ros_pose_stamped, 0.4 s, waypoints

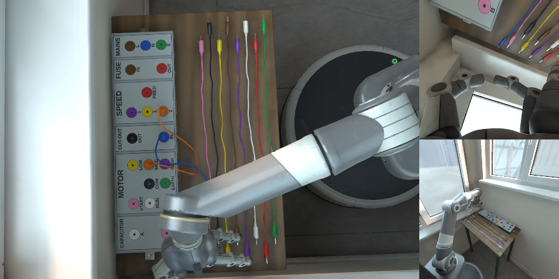R 732 123 155, 21 42 -88, -98 12 -17, 18, tips 0 -22 158, 30 125 157, 0 19 160, -30 125 157. Base. Camera 614 12 1373, -4 -11 -99, -90 43 -1
pose: {position: {x: 0.7321, y: 0.1232, z: 0.1554}, orientation: {x: -0.659, y: 0.713, z: 0.087, w: 0.226}}
gripper: {position: 0.0177}
thumb: {thumb_x: 0.0000, thumb_y: -0.0217, thumb_z: 0.1577}
index: {index_x: 0.0303, index_y: 0.1249, index_z: 0.1569}
middle: {middle_x: 0.0000, middle_y: 0.0193, middle_z: 0.1596}
ring: {ring_x: -0.0303, ring_y: 0.1246, ring_z: 0.1569}
base: {forward: 0.0000, left: 0.0000, turn_left: 0.000}

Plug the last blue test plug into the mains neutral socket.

pose: {position: {x: 0.7138, y: 0.1251, z: 0.0716}, orientation: {x: -0.592, y: 0.759, z: 0.224, w: 0.150}}
gripper: {position: 0.0174}
thumb: {thumb_x: 0.0000, thumb_y: -0.0218, thumb_z: 0.1576}
index: {index_x: 0.0303, index_y: 0.1249, index_z: 0.1570}
middle: {middle_x: 0.0000, middle_y: 0.0194, middle_z: 0.1595}
ring: {ring_x: -0.0303, ring_y: 0.1246, ring_z: 0.1573}
base: {forward: -0.0001, left: 0.0000, turn_left: 0.000}
